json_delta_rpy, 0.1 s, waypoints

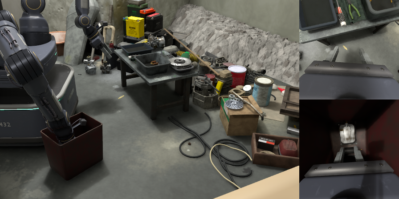R 310 -310 36, 17 17 -97, 72 -69 0, 31. L 409 265 289, 56 5 -83, 9 -100 0, 66. Camera 625 -1405 922, 0 88 -48, 100 -1 -1

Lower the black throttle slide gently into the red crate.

{"right": {"position": {"x": 0.0, "y": -0.1, "z": -0.6}, "rotation": {"roll": 0.2, "pitch": -0.4, "yaw": 0.1}, "grip": 0.36}, "left": {"position": {"x": 0.0, "y": 0.1, "z": 0.0}}}
